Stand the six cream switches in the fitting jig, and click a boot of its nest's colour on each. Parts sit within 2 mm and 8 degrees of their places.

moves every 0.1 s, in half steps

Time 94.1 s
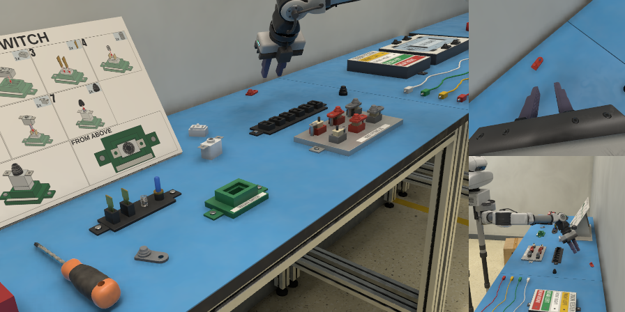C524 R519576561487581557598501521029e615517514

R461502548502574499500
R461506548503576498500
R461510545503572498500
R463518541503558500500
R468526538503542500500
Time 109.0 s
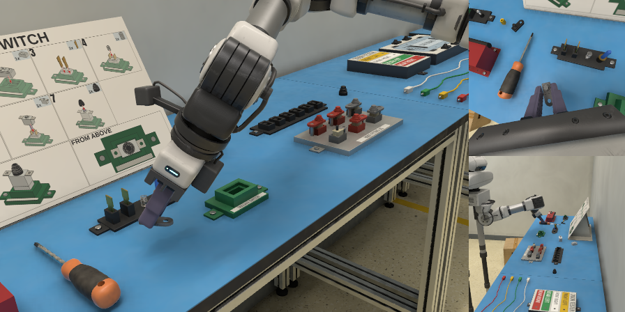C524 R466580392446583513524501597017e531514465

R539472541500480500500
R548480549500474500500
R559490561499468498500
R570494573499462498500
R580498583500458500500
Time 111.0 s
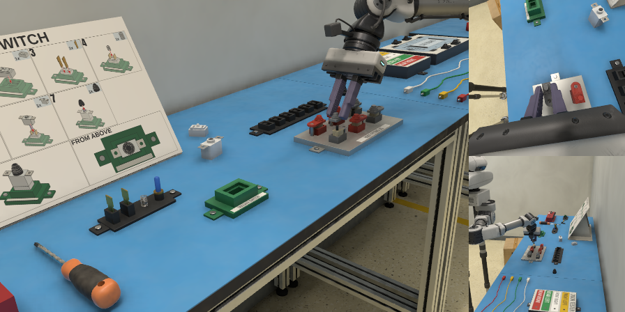C524 R545579475462583459428501569017e657536503

R509518513
hold
R501502502
hold
R500500500501500502496
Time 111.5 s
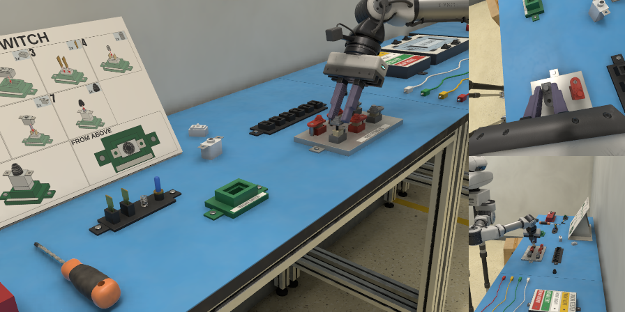C524 R546581477462583460428501569019e658537503

R500500500501500502508
R500502500500500500490
R498506501
R498506501
R500506500
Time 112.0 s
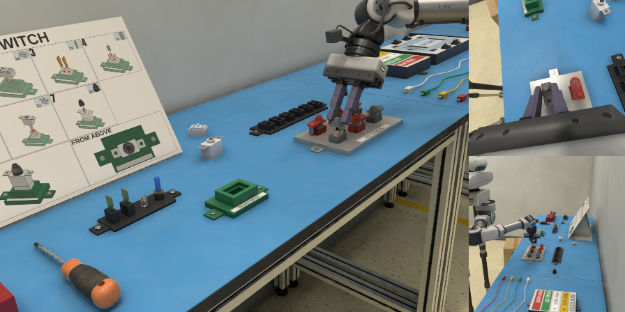C524 R546582477462583460428501569019e658538503

R500506500
R500506500
R500504500
hold
hold
R500506500
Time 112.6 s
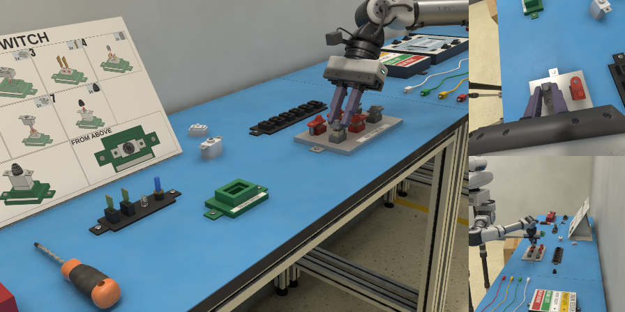C524 R546583477462583460428501569019e658538502

R500510500
R500512500
R500510500
R499512498
R499518498
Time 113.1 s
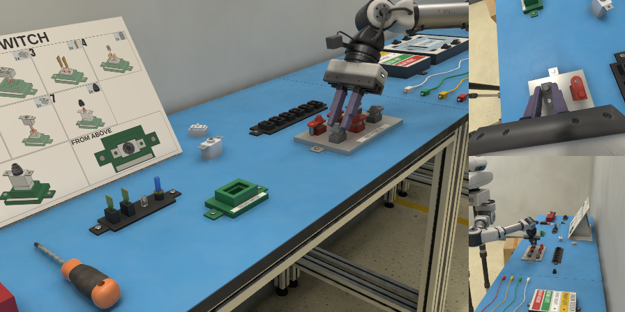C524 R546584477462583460428500570019e658539502

R499522498
R499524498500500497500
R499526498
hold
hold
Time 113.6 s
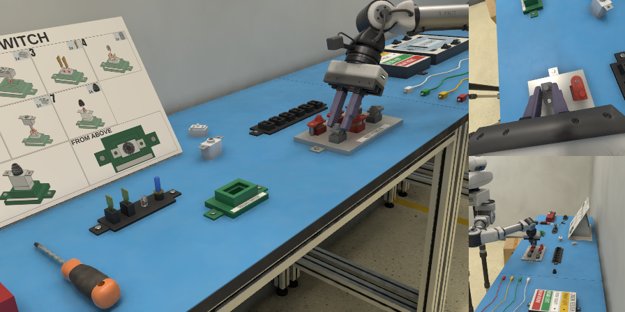C524 R546585477461582459428500570020e659540502

hold
R499514498
R500506500
R500502500
R500500500500500497510
hold
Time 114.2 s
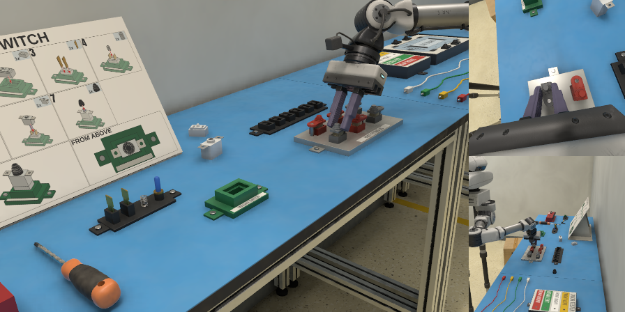C524 R546585477462583459428501570019e658539502

hold
hold
hold
hold
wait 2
R500480500
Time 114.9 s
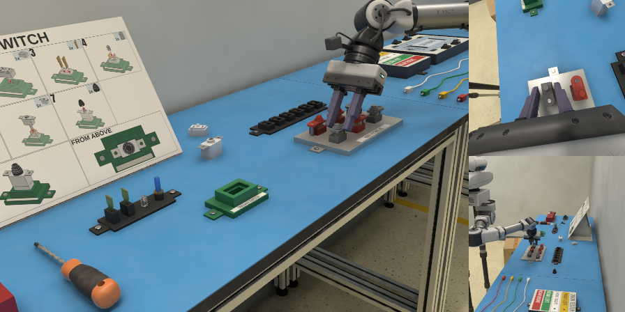C524 R546585477462583460428501570030e658539503

R502460499
R509444499
R517436500
R532432499
R546436499
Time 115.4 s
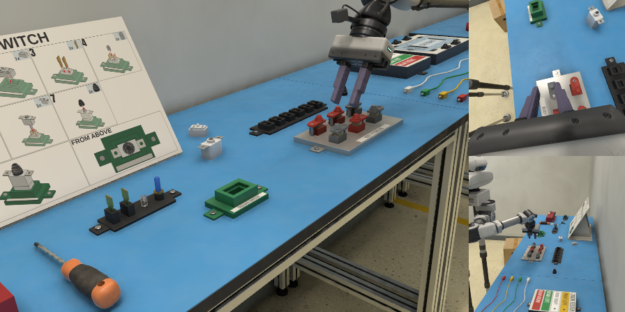C524 R549570476462583460428501570030e661533500

R560440498
R568446498
R560458498
R545472497
R523486498
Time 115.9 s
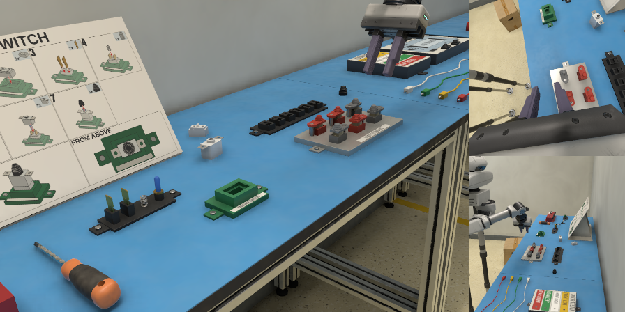C524 R565558476462583460428501570030e674531490

hold
hold
hold
hold
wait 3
R501500502
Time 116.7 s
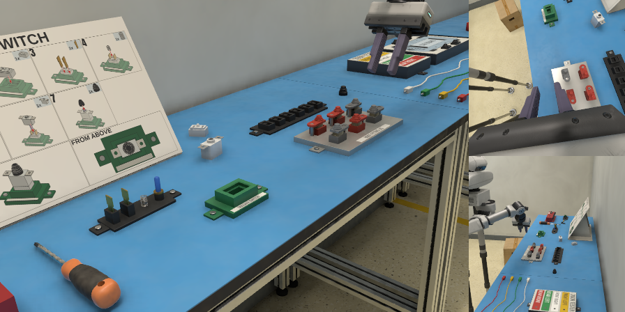C524 R566557476462583459428501569030e674531489

hold
hold
hold
hold
hold
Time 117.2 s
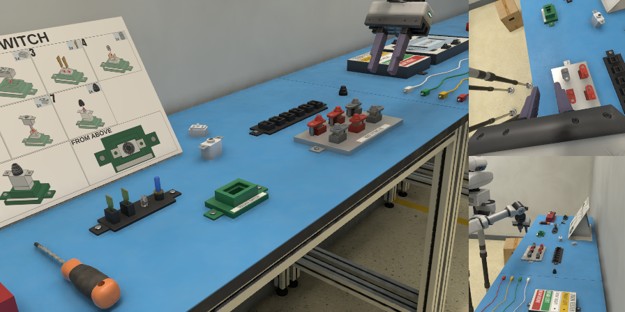C524 R566557476462583459428501569030e674532489

hold
hold
hold
hold
hold
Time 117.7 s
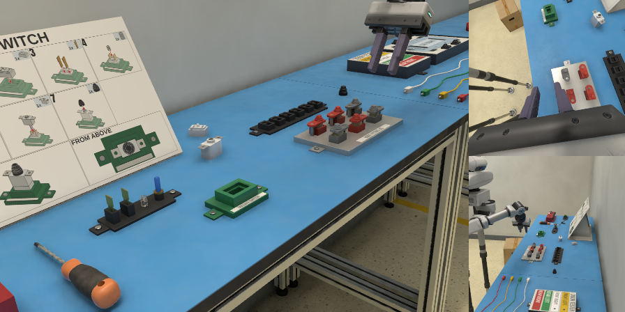C524 R566557476462583459428501569030e674532489

done
